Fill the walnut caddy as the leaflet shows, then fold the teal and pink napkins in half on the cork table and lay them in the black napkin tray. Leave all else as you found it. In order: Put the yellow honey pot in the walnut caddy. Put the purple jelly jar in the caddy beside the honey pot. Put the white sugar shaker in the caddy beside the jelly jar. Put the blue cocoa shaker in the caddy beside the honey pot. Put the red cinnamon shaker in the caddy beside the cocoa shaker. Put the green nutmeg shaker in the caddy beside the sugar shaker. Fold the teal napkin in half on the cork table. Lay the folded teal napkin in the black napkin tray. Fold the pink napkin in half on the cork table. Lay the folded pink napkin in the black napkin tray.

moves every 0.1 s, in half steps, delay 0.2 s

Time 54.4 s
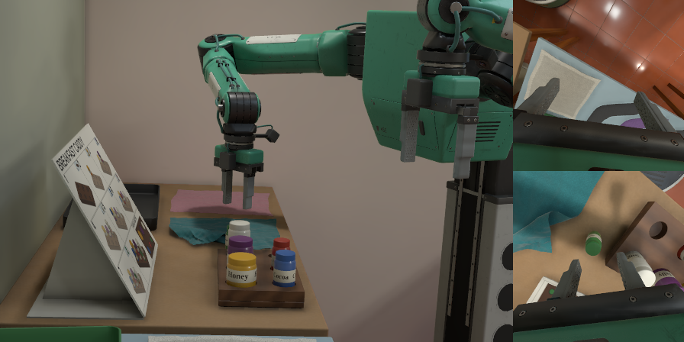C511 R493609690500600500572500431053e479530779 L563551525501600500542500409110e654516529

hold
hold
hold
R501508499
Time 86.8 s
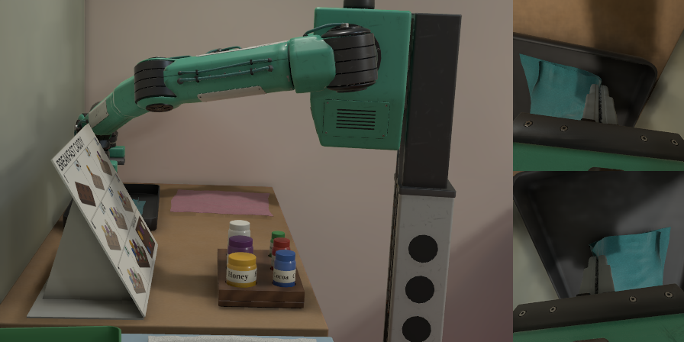C511 R397630801500600500599500510002e480541831 L403631746500600500401500490002e453540674

hold
hold
hold
hold
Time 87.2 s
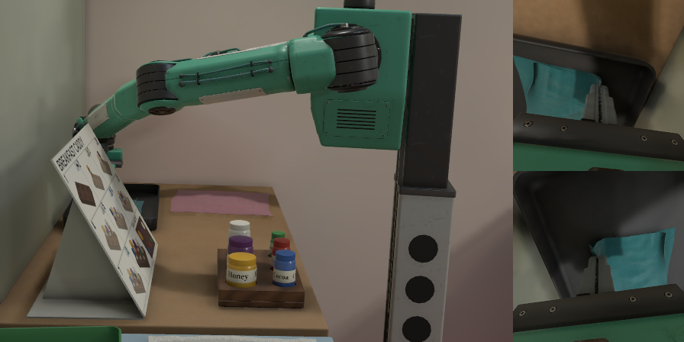C511 R397631801500600500599500510002e480541831 L402632745500600500401500490002e453541674

L501496496
R500494497
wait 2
R504498499
hold
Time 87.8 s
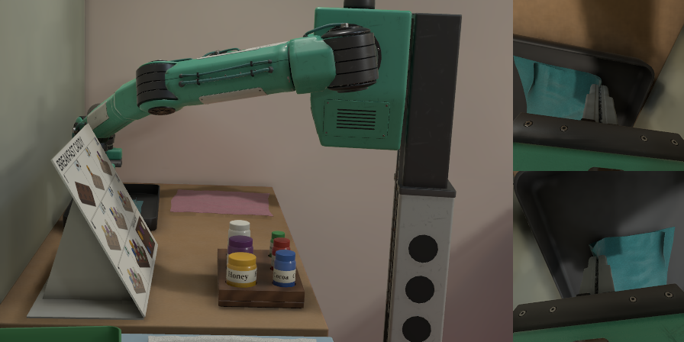C511 R396630801500600500599500510002e479541830 L402631745500600500401500490002e453541674

R503498500500500500528 L503498497500500500528
R501498499
hold
hold
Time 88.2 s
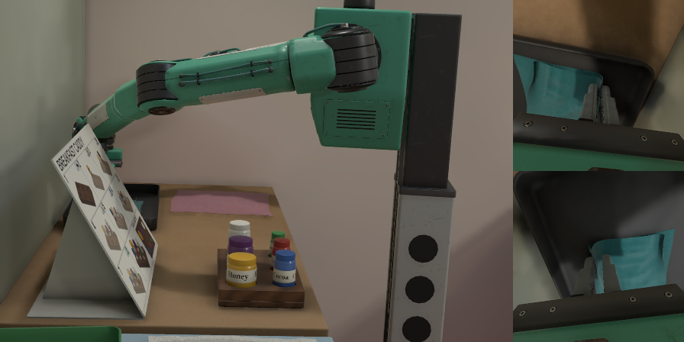C511 R397630802500600500599500510030e480541831 L402632745500600500401500490028e453541674

R503488497 L503488497
R503470497 L504470499
R514454500500502500496 L513454499500500500496
R534442503 L535442499e488458476
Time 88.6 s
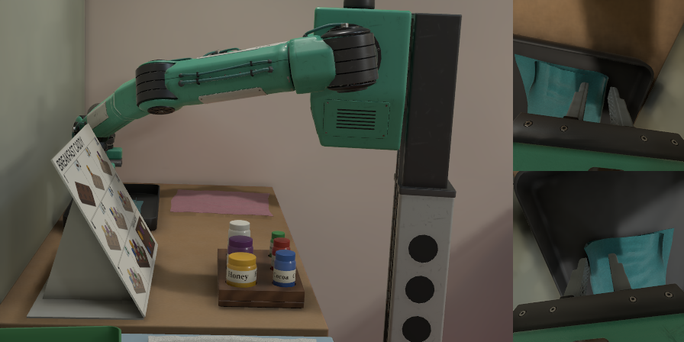C511 R397628801500600500599500510030e480540831 L402629745500600500401500490030e452539673

R559450506e533464551 L562450501e488456465
R588476509e546474561 L589474499e492466463
R590494509e549488556 L589496499e495482477
R568500506 L566502499
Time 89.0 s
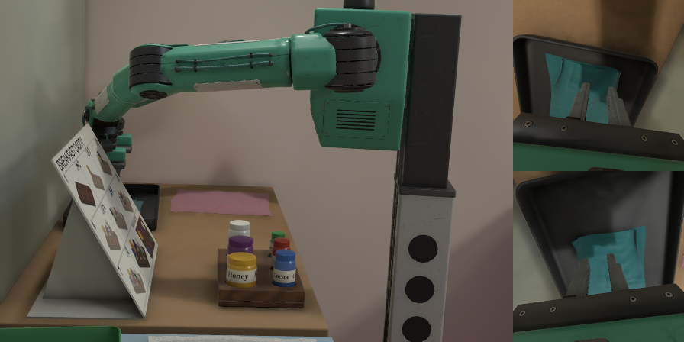C511 R408619803500600500600500510026e488533843 L414620745500600500401500490026e449530666

R538500502 L540500500
L516500496
L504500496
hold
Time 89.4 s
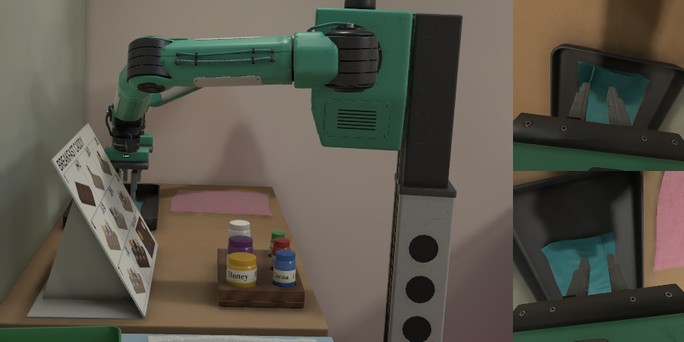C511 R418620804500600500600500510026e494533849 L424621746500600500401500490026e449528663

hold
hold
L506510497
L509522497
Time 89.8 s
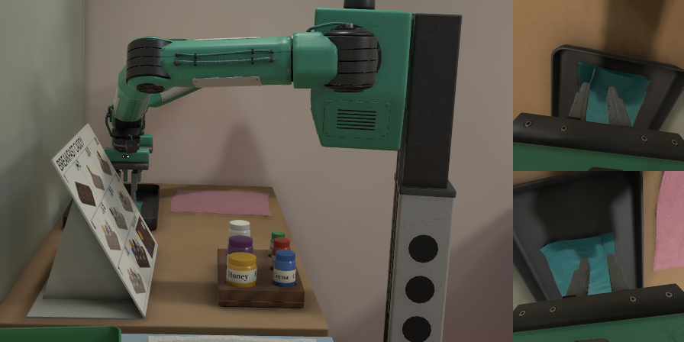C511 R418620804500600500600500510026e494533849 L424621745500600500401500490026e449528663

R503498497 L510536496
L511542494
L510540496
L506530497501500501500e504518507
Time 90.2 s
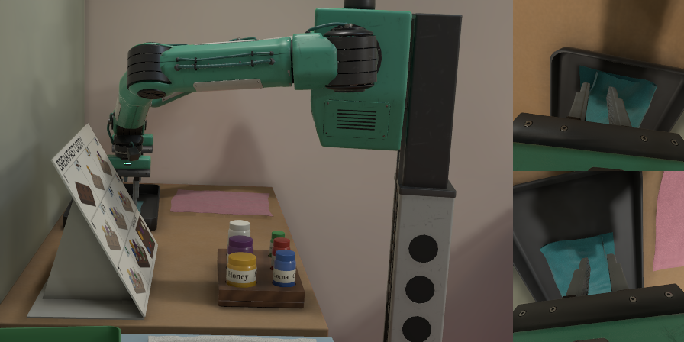C511 R418620804500600500600500510026e494533849 L426628745501600499401500490026e450533664

L503522497e503512511
L503518497
hold
L501502499
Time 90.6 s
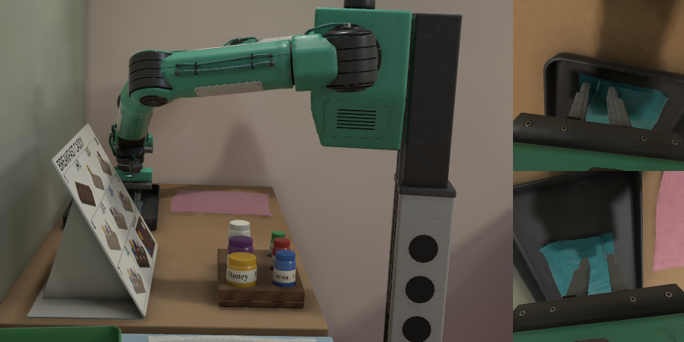C511 R418620804500600500600500510026e494532849 L426634745500600500401500490026e450536665

hold
L501498499500500500474
L501496499
hold
hold
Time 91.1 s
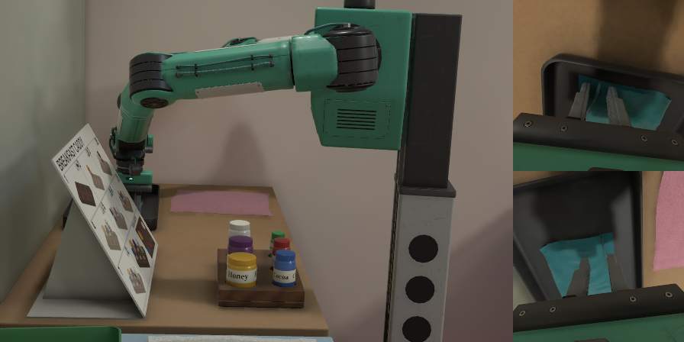C511 R418620804500600500600500510026e494532849 L426635745500600500401500490024e450536665

hold
hold
L510490499
L518484499
L527486499
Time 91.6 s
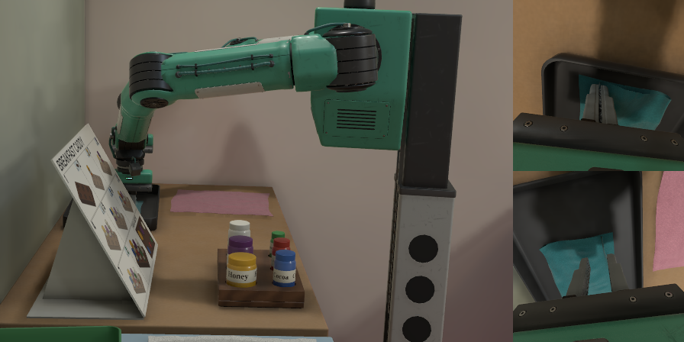C511 R418620804500600500600500510026e494532849 L426634745500600500401500490002e450536665

L531494497
L530502499
L521508499
L513506499
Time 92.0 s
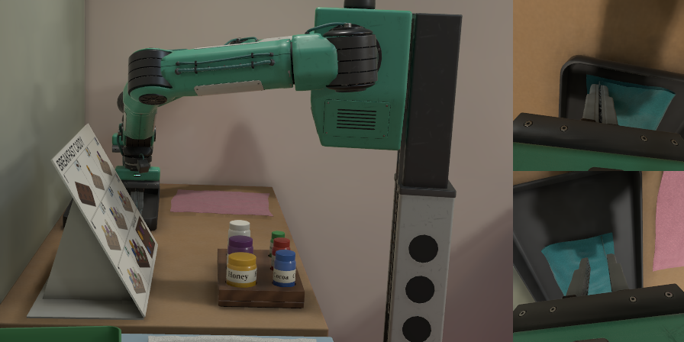C511 R418620804500600500600500510026e494532849 L432632745500600500401500490002e450534664

hold
hold
hold
L503498497500502500513
hold
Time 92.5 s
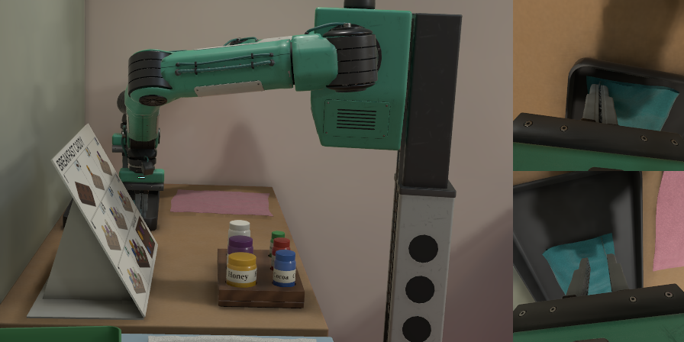C511 R418620804500600500600500510026e494532849 L434633745500600500401500490002e450535664

hold
hold
L501492499
L501478499
L501454499
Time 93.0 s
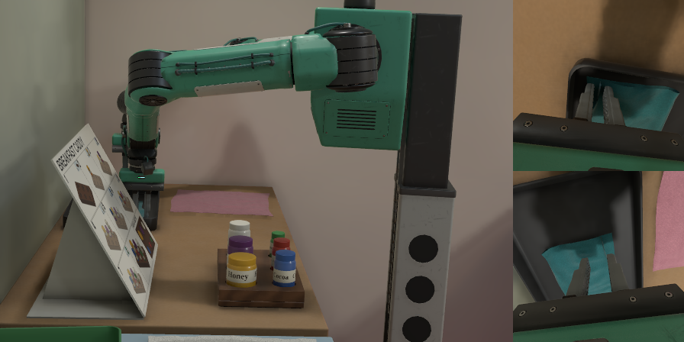C511 R418620804500600500600500510026e494532849 L434633745500600500400500491015e450535664

L501428499500498500500e494456491
L501412499500496500520e494446489
L501408499500492500500e496446490
L501420499500492500500e499458487
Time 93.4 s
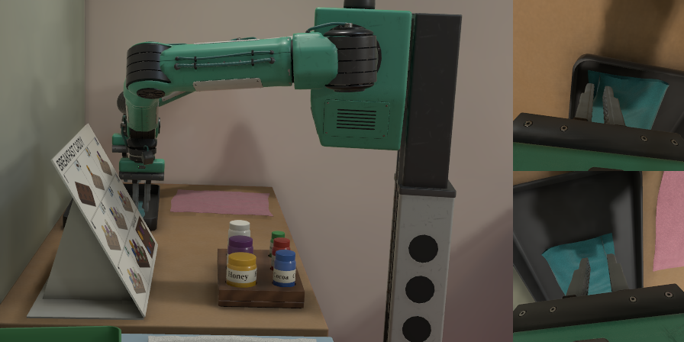C511 R418620804500600500600500510026e494533849 L434625745500600500400500490015e449529662

L501442499500494500500e500470492
L501468499e500486500
L501488499
hold
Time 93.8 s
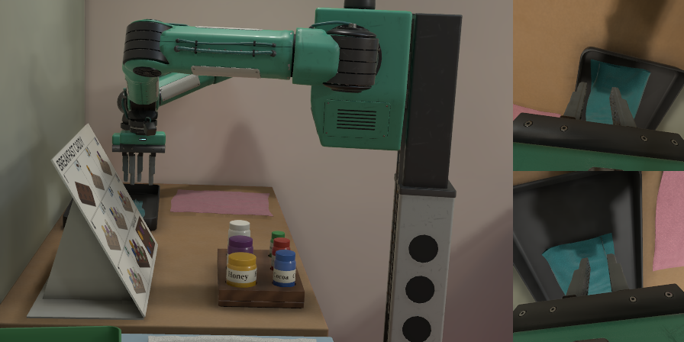C511 R418620804500600500600500510026e494532849 L434609745500600500401500485035e448519659

hold
L503498497
B500501497
B499502486
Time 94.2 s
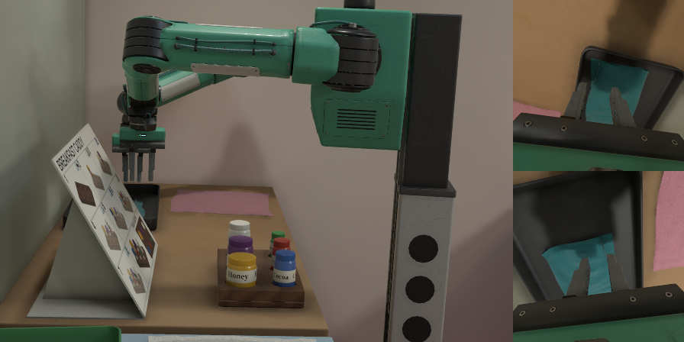C511 R418620804500600500600500510026e494532849 L433607745500600500401500485035e448518659

B498505471
B496508457
B496510445
B495511436
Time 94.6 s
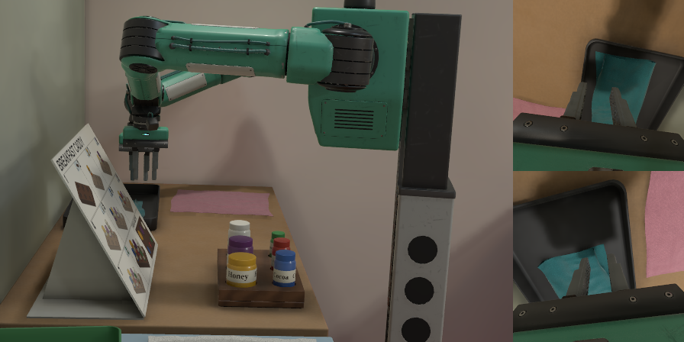C511 R426620814500600500600500502026e505532853 L437607754500600500400500493035e445518667

B495513430
B494514427
B495513427
B495512430
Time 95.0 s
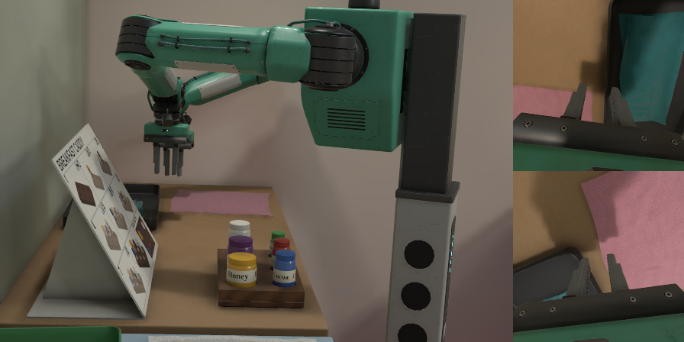C511 R451620835500600500598500482026e536532857 L450607774500600500401500513035e440518687

B495511438
B496509448
B497507461
B498504476
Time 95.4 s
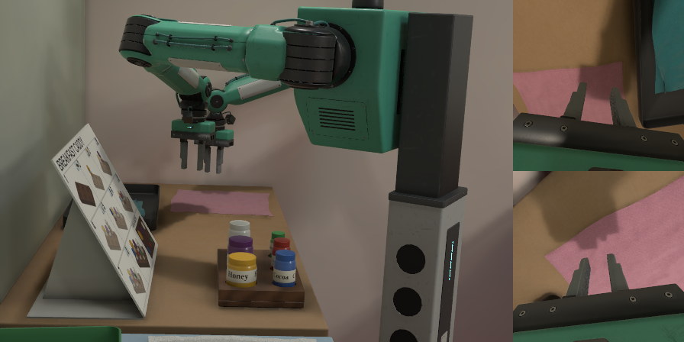C511 R477620851500600500593500464026e565532857 L465607791500600500405500531035e440518707

hold
hold
R497498497500500500508 L497500497 B500500500
R484496496500498500500 L490502496500498500500
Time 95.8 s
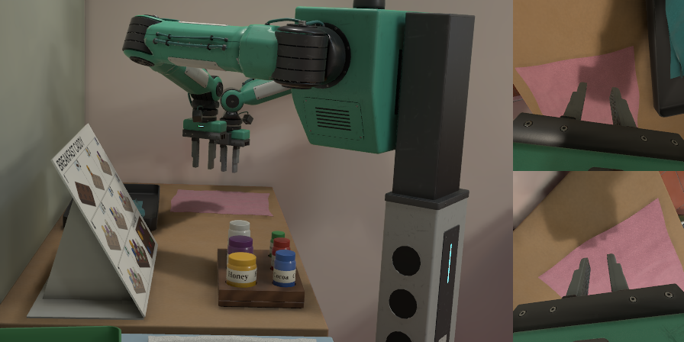C511 R484620853500600500592500460026e572532856 L469607794500600500406500535035e440518712

R468494493500492500500 L479506493500494500500
R438490488501482499500 L459514490501484499500
R412490485501472499500 L444524488503474500500
R404490485500466500500 L438530488501470501500
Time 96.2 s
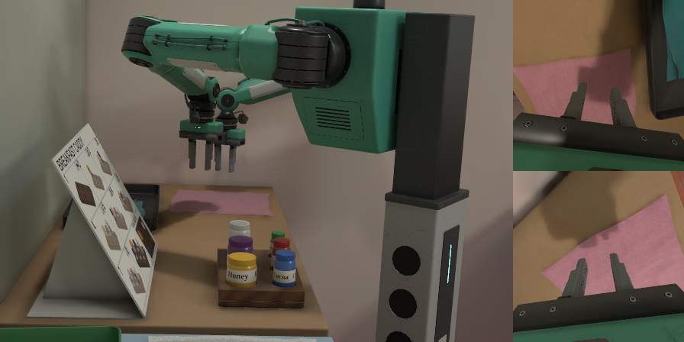C511 R477619852500600500594500466034e565533854 L464609794500600500405500530035e439520710

R407494488501464501500 L444532488500468500500
R411502495501464501500e404516448 L455538488500468500500e497526494
R415514499501468501500e403522438 L465546490500472500500e499528499
R443524499501478501500e428526450 L480542494500482500500
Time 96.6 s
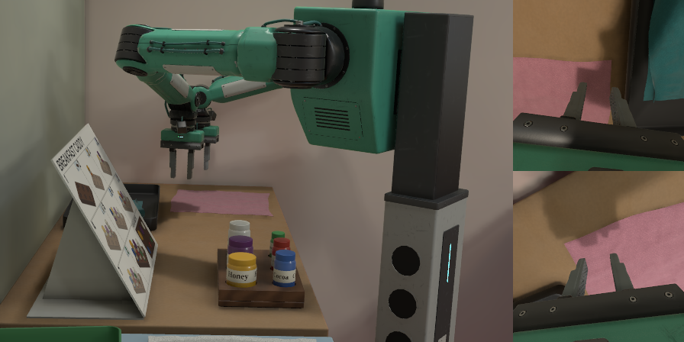C511 R456618850500600500600500491034e546536845 L452617792500600500400500507035e437525707

R476530498501488501500 L493532496500490500500
R497520500 L501514499501496501500
R503506500
L503498497
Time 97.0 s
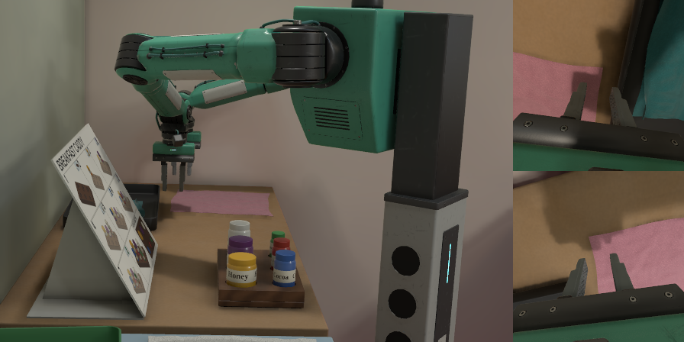C511 R448624851500600500600500502034e537540838 L449624791500600500400500497035e437529707

R501498499500500500500
R500498497
hold
hold
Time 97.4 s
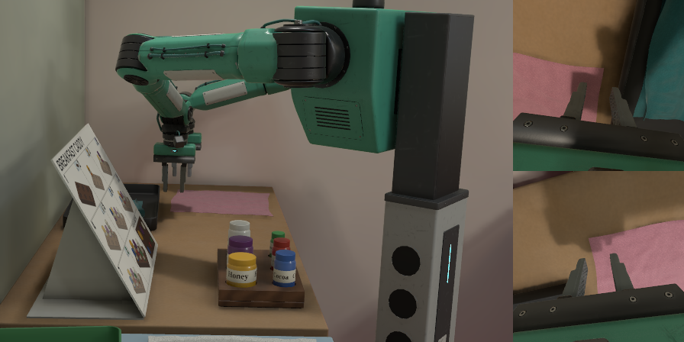C511 R448624851500600500600500502034e537540838 L450624791500600500400500498035e437529707

hold
R503496497
R503496497 L501498499
hold
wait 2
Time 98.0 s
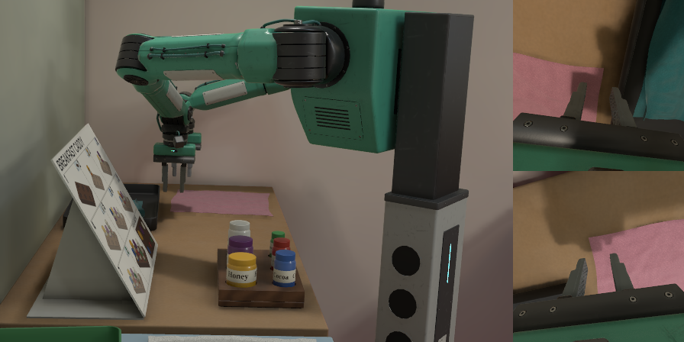C511 R448624851500600500600500502034e537540838 L450624791500600500400500498035e437529707

R503512497 L504512499
R503528497500498500500 L506530500500498500500
R501540496 L504544501
R500540497500498500500 L503546500500496500500
R500534497 L504538499
